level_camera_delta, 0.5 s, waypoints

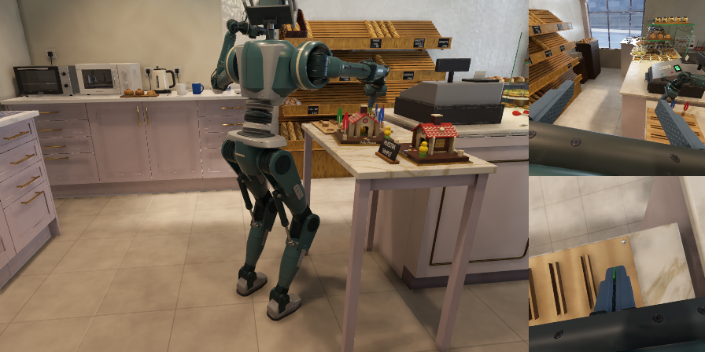R 587 259 1886, -5 89 46, 99 0 11, 1. L 32 -128 1986, 94 12 33, 30 24 -92, 110. Base. Camera 1226, 0 34 94, 100 1 0

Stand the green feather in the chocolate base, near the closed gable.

R509379448500500500499 B500500500
